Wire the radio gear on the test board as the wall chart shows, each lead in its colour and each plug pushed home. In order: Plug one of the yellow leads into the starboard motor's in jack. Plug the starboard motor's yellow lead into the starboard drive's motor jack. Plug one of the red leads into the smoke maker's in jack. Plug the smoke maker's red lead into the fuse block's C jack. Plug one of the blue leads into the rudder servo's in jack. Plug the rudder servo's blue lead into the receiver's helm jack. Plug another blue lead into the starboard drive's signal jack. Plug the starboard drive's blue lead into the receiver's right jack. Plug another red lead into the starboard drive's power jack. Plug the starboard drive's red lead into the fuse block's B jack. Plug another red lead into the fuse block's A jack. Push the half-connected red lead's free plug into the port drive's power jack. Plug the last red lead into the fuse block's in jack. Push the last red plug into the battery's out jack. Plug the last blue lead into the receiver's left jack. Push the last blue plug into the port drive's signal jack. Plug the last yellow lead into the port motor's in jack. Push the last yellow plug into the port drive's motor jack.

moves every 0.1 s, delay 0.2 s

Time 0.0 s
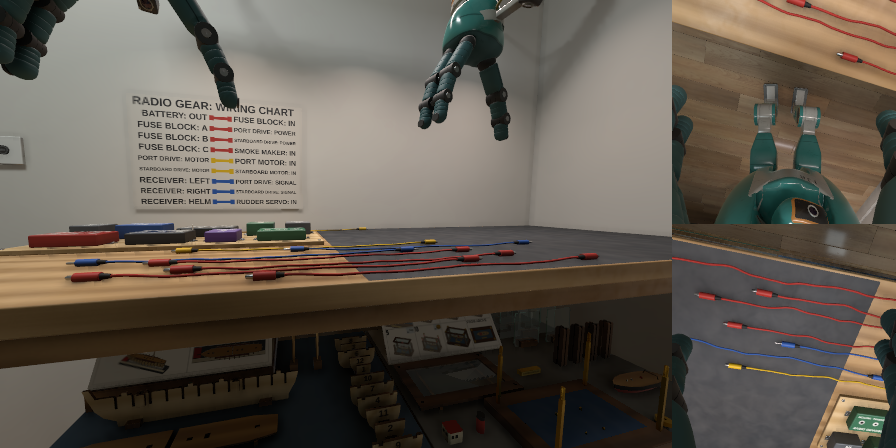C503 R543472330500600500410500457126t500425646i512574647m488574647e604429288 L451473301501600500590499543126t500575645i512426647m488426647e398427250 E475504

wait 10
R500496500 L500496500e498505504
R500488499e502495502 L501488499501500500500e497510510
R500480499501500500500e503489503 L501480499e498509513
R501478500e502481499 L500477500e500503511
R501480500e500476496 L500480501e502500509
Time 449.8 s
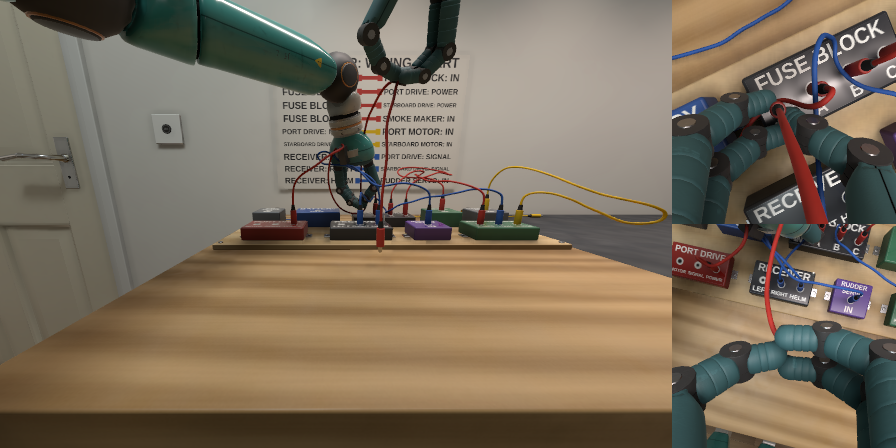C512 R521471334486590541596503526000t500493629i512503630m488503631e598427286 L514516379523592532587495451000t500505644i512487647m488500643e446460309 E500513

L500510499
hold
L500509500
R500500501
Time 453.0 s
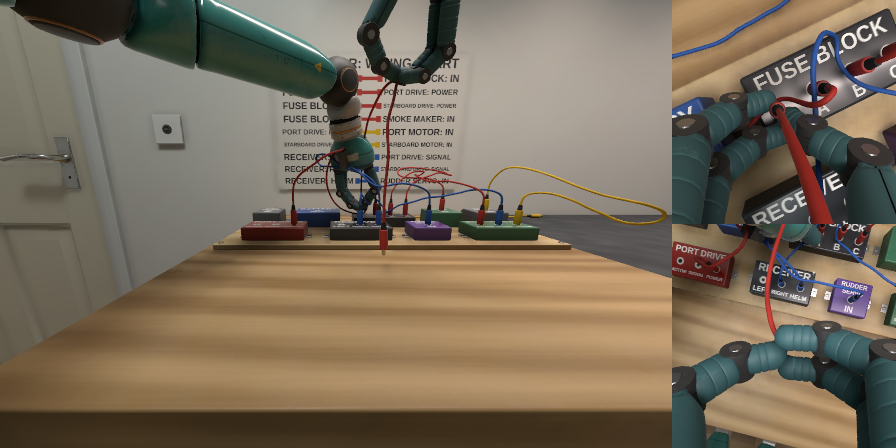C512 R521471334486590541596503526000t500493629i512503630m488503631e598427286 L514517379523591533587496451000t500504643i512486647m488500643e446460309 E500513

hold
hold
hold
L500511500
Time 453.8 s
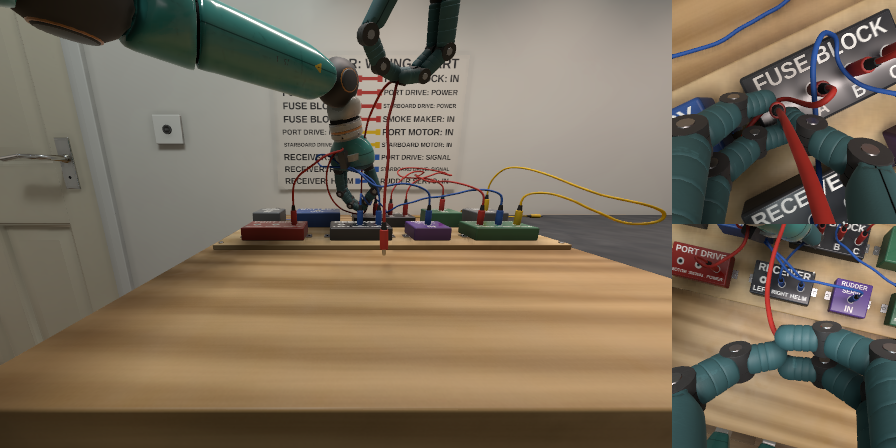C512 R521471334486590541596503526000t500493629i512503630m488503631e598427286 L514517379523591533587496451000t500504643i512486647m488500643e446460310 E500513

L499508500
L499505500
L499503500
L500501500
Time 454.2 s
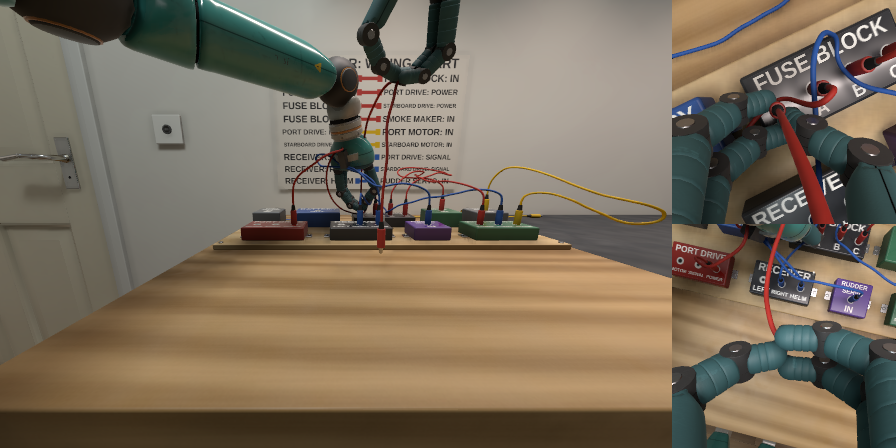C512 R521471334486590541596503526000t500493629i512503630m488503631e598427286 L514517379523591533587496451000t500504643i512486647m488500643e446460309 E500513

L500501500
L500501500
hold
hold
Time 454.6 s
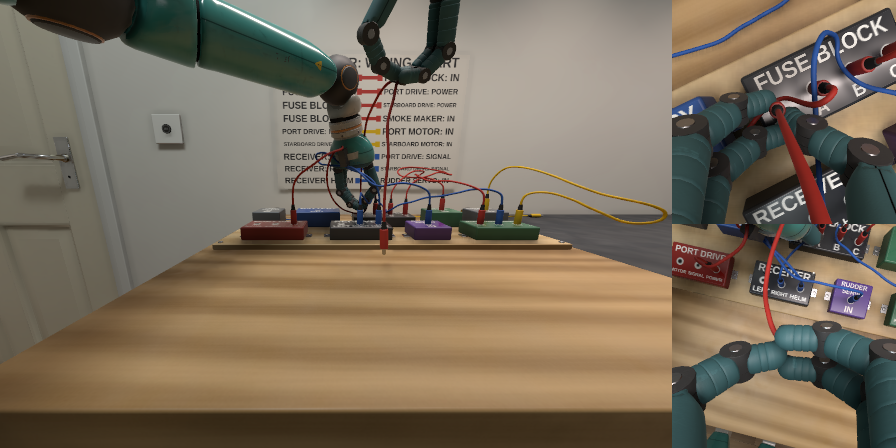C512 R521471334486590541596503526000t500493629i512503630m488503631e598427286 L514517379523592532587496451000t500504643i512486647m488500643e446460309 E500513

hold
hold
hold
L500503500
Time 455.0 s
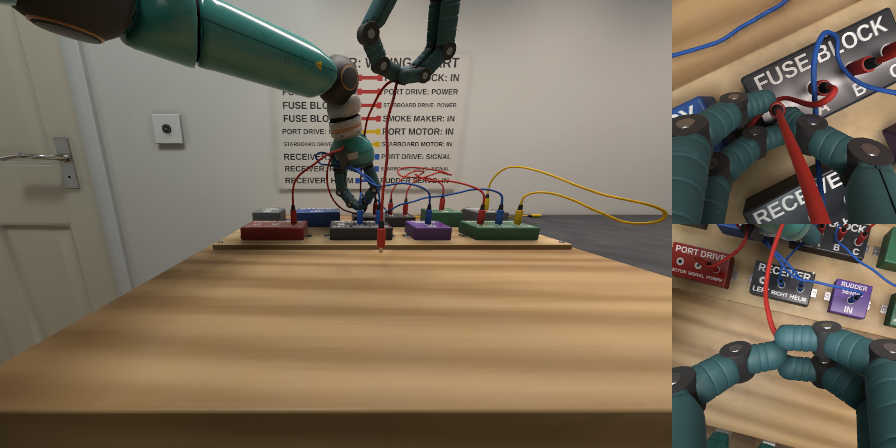C512 R521471334486590541596503526000t500493629i512503630m488503631e598427285 L514517379523592532587495451000t500504643i512486647m488500643e446460309 E500513

L501506501
L501508502
L501509502
hold
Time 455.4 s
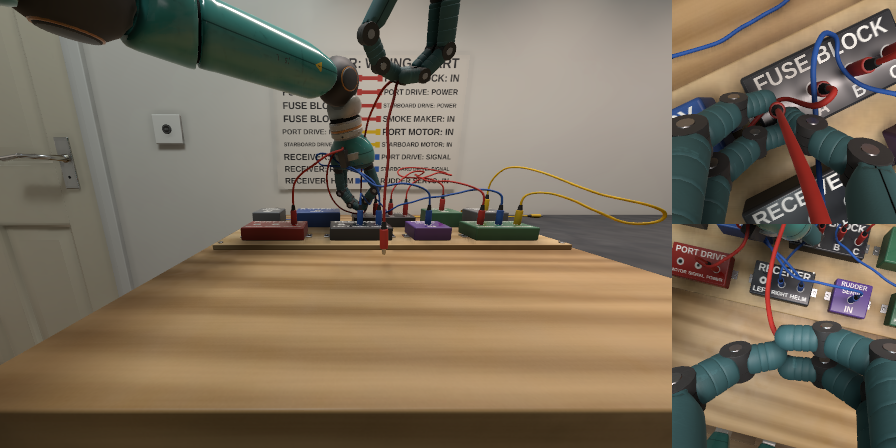C512 R521471334486590541596503526000t500493629i512503630m488503631e598427286 L514517379523592533587495451000t500504643i512486647m488500643e446460309 E500513

L500509501
L500509500
L499509499
hold
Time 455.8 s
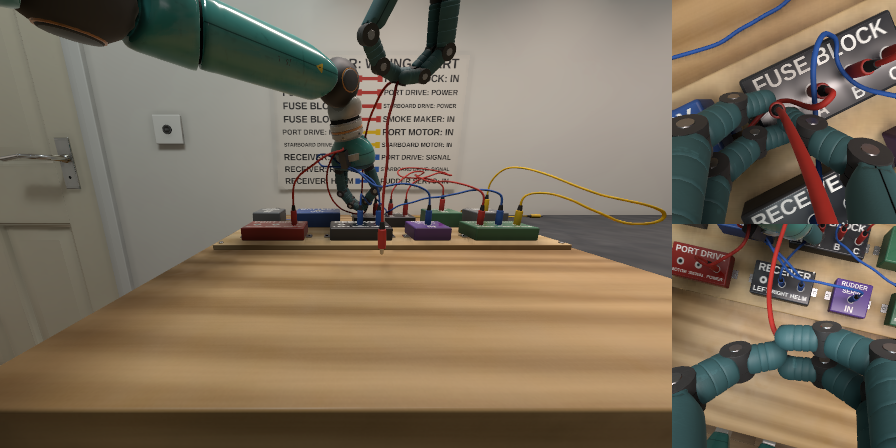C512 R521471334486590541596503526000t500493629i512503630m488503631e598427286 L514517379523592533587495451000t500504643i512486647m488500643e447461309 E500513

L499509499
L499509499
L499509499
hold
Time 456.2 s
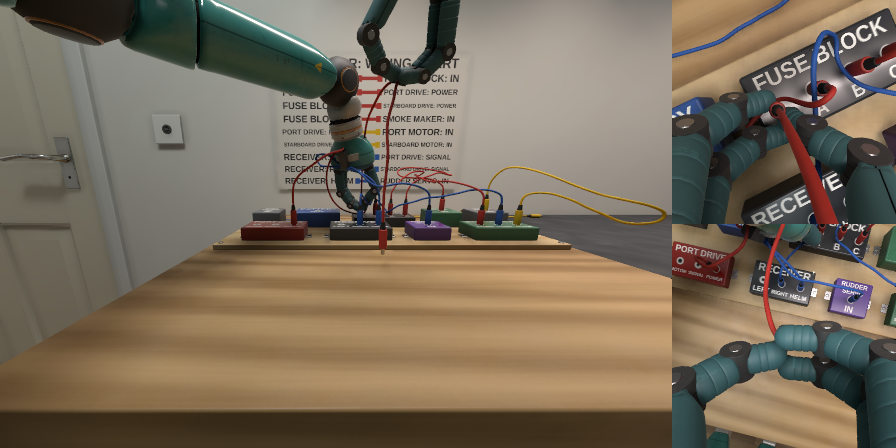C512 R521471334486590541596503526000t500493629i512503630m488503631e598427286 L514517379523591533587496451000t500504643i512486647m488500643e446460309 E500513

L500509500
hold
hold
hold
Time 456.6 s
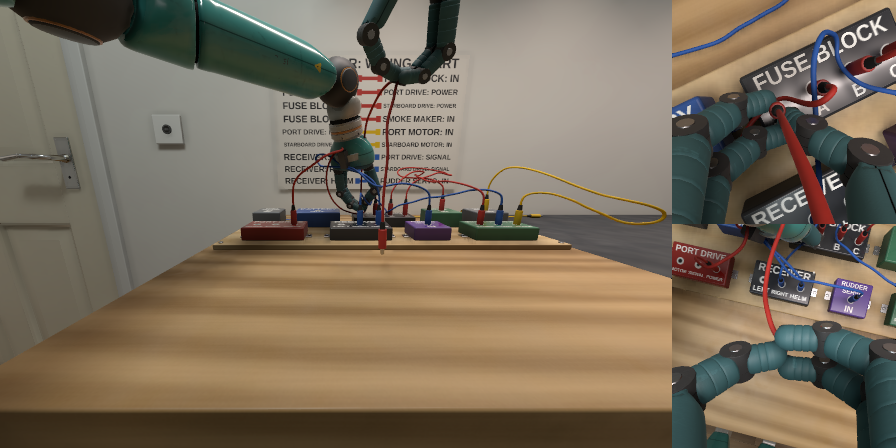C512 R521471334486590541596503526000t500493629i512503630m488503631e598427286 L514517379523591533587496451000t500504643i512486647m488500643e446460309 E500513

L500510500
hold
hold
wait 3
L500508500
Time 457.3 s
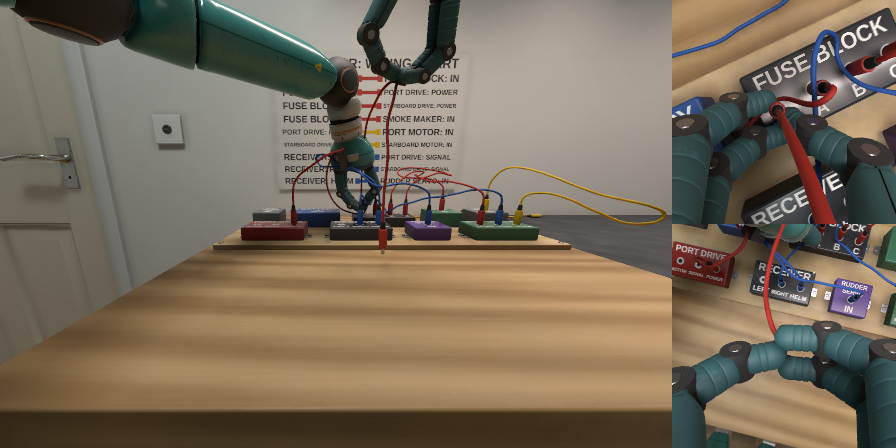C512 R521471334486590541596503526000t500493629i512503630m488503631e598427286 L514517379523591533587496451000t500504643i512486647m488500643e446460309 E500513

L500505500
L500503500
L500501500
L500500500
L500501500
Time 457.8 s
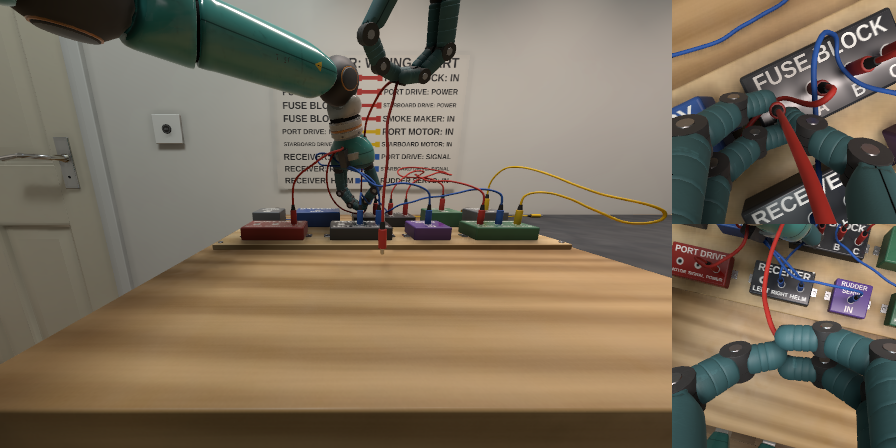C512 R521471334486590541596503526000t500493629i512503630m488503631e598427286 L514517379523592533587496451000t500504643i512486647m488500643e446460309 E500513

hold
hold
L501503500
L502506499
L502508499
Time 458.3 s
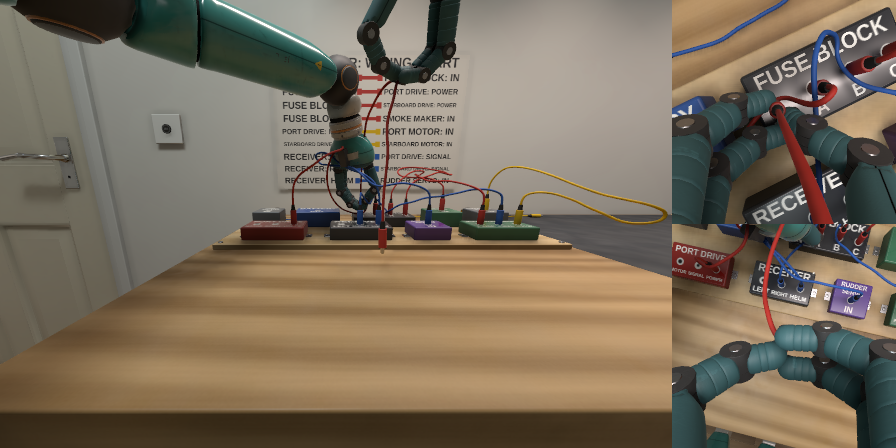C512 R521471334486590541596503526000t500493629i512503630m488503631e598427286 L514517379523592532587495451000t500504643i512486647m488500643e446460309 E500513

L502510499
hold
hold
hold
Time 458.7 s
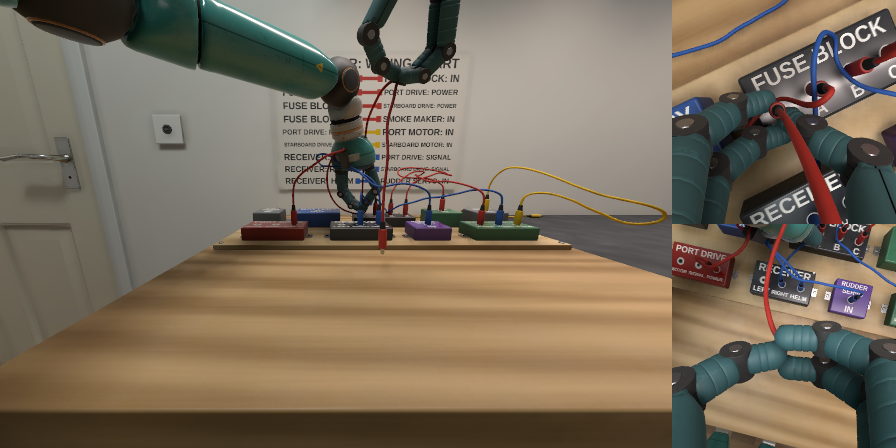C512 R521471334486590541596503526000t500493629i512503630m488503631e598427286 L515517379523591533587496452000t500504643i512486647m488500643e446461309 E500513

L500509500
L499509500
hold
L499510501
hold
